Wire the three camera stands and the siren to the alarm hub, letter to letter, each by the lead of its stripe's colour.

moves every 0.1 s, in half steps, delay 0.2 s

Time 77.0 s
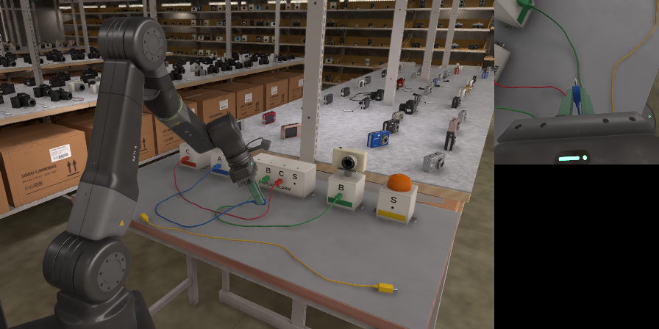C520 R512618501543590497494499400013e446506446

R481498557500462500500
R483498559502462500500
R481496557502464500500
R481496557500464500500
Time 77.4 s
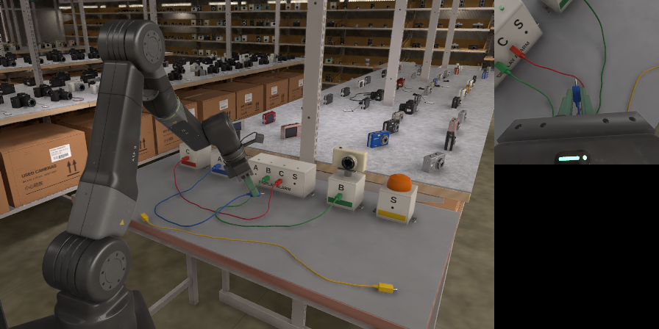C520 R508618515543590509522499403013e445507450

R481498557500464500500
R481498557502464500500
R479496557502462500500
R480496555500462500500
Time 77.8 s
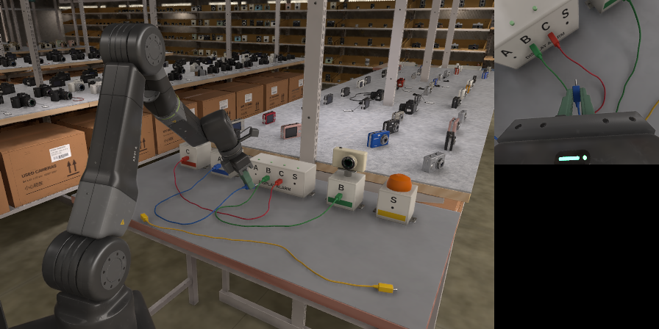C520 R504618528539590521548499413013e444509454

R479498557500464500500
R483498557502464500500
R491508562502468500500
R501520564502474500500
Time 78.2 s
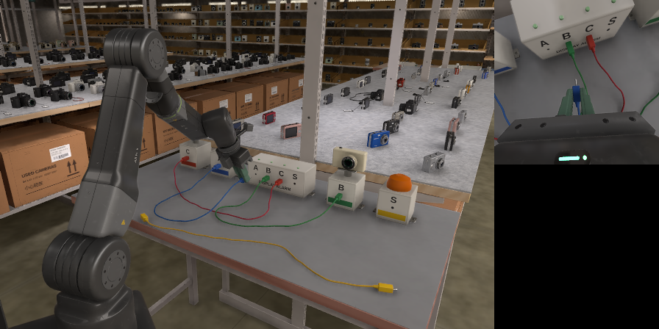C520 R500617541531590531571499430013e444511458

R515532559500484500500
R528534549
R526522537
R517508523
